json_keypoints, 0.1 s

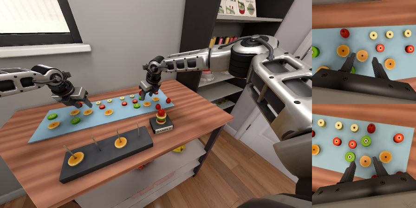R 613 -160 72, 38 17 -91, 41 -91 0, 51. L 648 164 67, 39 -12 -91, -28 -96 1, 50. Base. Camera 123 -31 388, 75 -28 -59, -35 -94 0
{"right": {"points": [568.1, -179.9, 181.0, 598.5, -127.7, 71.5, 627.6, -192.0, 71.7]}, "left": {"points": [600.7, 178.1, 176.7, 637.9, 129.9, 67.5, 657.7, 197.2, 67.1]}, "base": [0.0, 0.0, 0.000]}

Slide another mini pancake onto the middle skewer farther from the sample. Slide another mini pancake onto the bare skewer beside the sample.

{"right": {"points": [567.8, -180.9, 169.7, 599.1, -129.0, 60.3, 628.1, -193.2, 60.8]}, "left": {"points": [607.9, 178.6, 170.5, 645.9, 131.0, 61.3, 665.5, 198.4, 61.3]}, "base": [-0.1, 0.0, 0.000]}
